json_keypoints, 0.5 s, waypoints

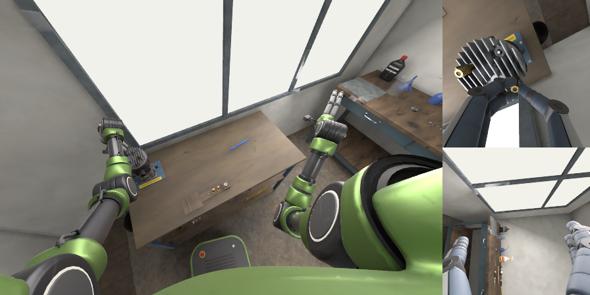R 548 -613 536, 77 -64 0, 0 0 100, 126, tips 0 -87 139, 12 86 140, -12 85 140. L 708 426 273, 0 -2 -100, 31 95 -2, 0, tips 0 11 145, 12 -8 146, -12 -4 145. Base. Camera 107 -14 1028, 56 -12 -82, -22 -98 0
{"right": {"points": [456.2, -535.7, 535.6, 548.2, -612.9, 462.7, 548.3, -612.5, 608.8], "thumb": [0.0, -86.9, 138.9], "index": [11.5, 85.6, 139.6], "middle": [-11.5, 85.4, 139.9]}, "left": {"points": [707.9, 428.4, 393.4, 710.7, 435.5, 273.3, 704.5, 416.5, 273.7], "thumb": [0.0, 10.7, 144.8], "index": [11.5, -7.8, 145.7], "middle": [-11.5, -3.7, 145.0]}, "base": [0.0, 0.0, 0.000]}

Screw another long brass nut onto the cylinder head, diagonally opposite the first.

{"right": {"points": [455.6, -536.4, 535.6, 547.6, -613.4, 462.9, 547.6, -613.3, 608.5], "thumb": [0.0, -86.8, 139.0], "index": [11.5, 86.6, 138.8], "middle": [-11.5, 85.5, 139.3]}, "left": {"points": [715.5, 427.2, 396.9, 717.8, 430.9, 276.6, 700.9, 420.3, 277.6], "thumb": [0.0, -4.3, 137.9], "index": [11.5, 3.9, 140.3], "middle": [-11.5, 3.2, 141.5]}, "base": [0.0, -0.1, 0.000]}
